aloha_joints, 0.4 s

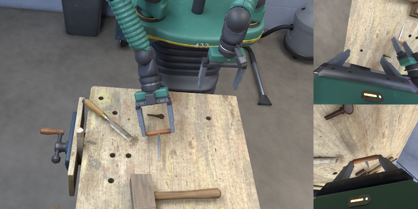R joints 50 49 49 128 26 -19 -39, 551 -181 69, 60 22 -77, 8 94 33, 89. L joints -23 24 3 92 -1 64 26, 474 7 226, 0 0 -100, 0 -100 0, 110. Torso joints 694. Camera 1463 -377 1158, -68 13 -72, 7 99 12
[-0.396, 0.420, 0.044, 1.607, -0.021, 1.116, 0.446, 1.00, 0.866, 0.852, 0.847, 2.227, 0.448, -0.340, -0.673, 0.81, 0.694]

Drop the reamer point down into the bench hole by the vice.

[-0.396, 0.419, 0.044, 1.607, -0.021, 1.116, 0.445, 1.00, 0.888, 0.815, 0.828, 2.124, 0.630, -0.171, -0.543, 0.65, 0.694]
